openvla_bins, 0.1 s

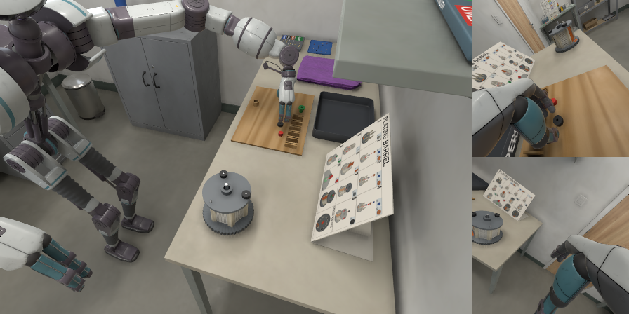R -353 205 505, 2 68 73, 96 19 -20, 119, tips 21 -14 152, 30 130 154, 6 130 155. L 215 -196 1241, 2 68 74, -4 -74 68, 34, tips 21 -31 153, 34 -85 155, 9 -85 155. Base. Camera 844, -2 -68 -73

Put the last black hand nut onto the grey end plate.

128 128 128 128 128 128 255 128 128 128 128 128 128 128 128 128 127 131 129 128 127 127 74 128 128 128 128 128 128 128 128 128 128 128 128
